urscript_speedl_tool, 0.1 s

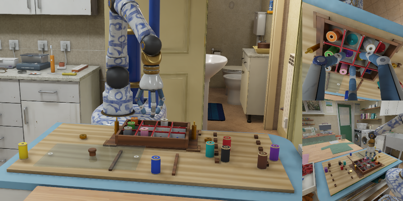R 3 392 1344, 0 100 0, 93 0 -36, 40, tips 0 -28 146, 24 14 146, -24 14 146. Base. Camera 501, 0 25 97, 100 -1 0

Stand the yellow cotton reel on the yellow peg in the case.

speedl(in_tool([-0.178, -0.154, 0.001, 0.00, 0.00, 0.00]), a=5)
rq_move(180)
set_thumb([0.000, 0.000, 0.000])
set_index([0.000, 0.000, 0.000])
set_middle([0.000, 0.000, 0.000])
set_base([0.000, 0.000, 0.00])
